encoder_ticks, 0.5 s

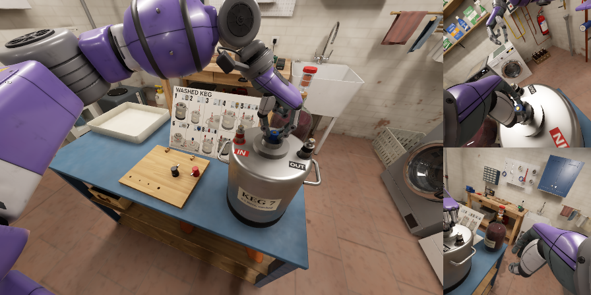R joints 123 95 -63 122 -79 64 -151, 436 -314 392, 17 32 -93, 97 10 21, 20, tips 15 29 125, 24 64 125, 6 64 125, -10 40 66. L joints 130 35 -86 97 115 -65 -26, 488 0 311, 2 -1 -100, -5 100 -1, 10, tips 22 -36 124, 24 -64 125, 5 -58 124, -10 -43 55. Torso joints 398. Base. Head 18 43. Camera 177 27 523, 70 23 -68, 32 -95 0
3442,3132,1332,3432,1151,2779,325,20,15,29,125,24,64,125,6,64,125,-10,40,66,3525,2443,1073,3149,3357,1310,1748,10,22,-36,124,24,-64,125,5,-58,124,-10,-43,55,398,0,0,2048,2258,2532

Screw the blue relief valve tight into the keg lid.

3442,3131,1332,3432,1150,2779,326,20,15,29,125,23,65,125,6,64,125,-10,40,66,3525,2437,1075,3145,3368,1304,1746,18,22,-32,124,24,-68,125,5,-62,125,-10,-43,56,398,0,0,2048,2258,2532
